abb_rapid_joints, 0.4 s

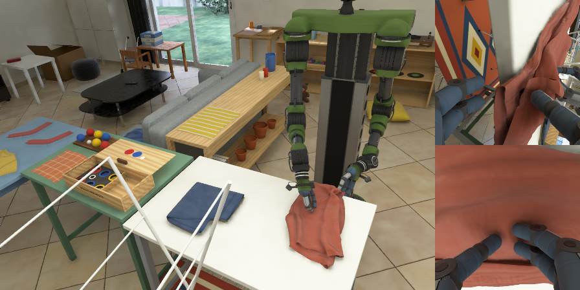R joints -24 21 77 8 -50 -163, 619 75 804, 0 34 -94, -98 -20 -7, 12, tips 0 -15 145, 12 14 147, -12 14 146. L joints 2 -33 101 -34 36 -148, 427 157 782, 81 -26 -52, 50 -16 85, 52, tips 0 35 145, 12 -34 147, -12 -34 146. Torso joints 597. Base. Camera 1736 401 1852, -69 -50 -52, -54 84 -9
T_ROB_R: MoveAbsJ [-23.7,20.7,76.6,7.6,-50.3,-163.5], vmax, fine, tool0;
T_ROB_R: g_MoveTo 11.9;
T_ROB_R: Set_thumb [0.0,-15.1,145.4];
T_ROB_R: Set_index [11.5,13.8,146.6];
T_ROB_R: Set_middle [-11.5,13.9,146.4];
T_ROB_L: MoveAbsJ [2.0,-32.9,100.6,-34.3,36.2,-148.2], vmax, fine, tool0;
T_ROB_L: g_MoveTo 52.1;
T_ROB_L: Set_thumb [0.0,35.3,145.2];
T_ROB_L: Set_index [11.5,-34.1,146.6];
T_ROB_L: Set_middle [-11.5,-33.6,146.3];
Set_torso [597.5];
Set_base [0.0,0.0,0.0];

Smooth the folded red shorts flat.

T_ROB_R: MoveAbsJ [-23.6,20.7,76.1,7.8,-49.7,-163.7], vmax, fine, tool0;
T_ROB_R: g_MoveTo 13.1;
T_ROB_R: Set_thumb [0.0,-15.1,145.9];
T_ROB_R: Set_index [11.5,15.4,147.5];
T_ROB_R: Set_middle [-11.5,14.2,146.5];
T_ROB_L: MoveAbsJ [-0.2,-30.3,98.7,-31.6,34.5,-150.5], vmax, fine, tool0;
T_ROB_L: g_MoveTo 52.6;
T_ROB_L: Set_thumb [0.0,34.9,145.0];
T_ROB_L: Set_index [11.5,-33.9,146.5];
T_ROB_L: Set_middle [-11.5,-34.0,146.2];
Set_base [-0.1,0.1,0.0];
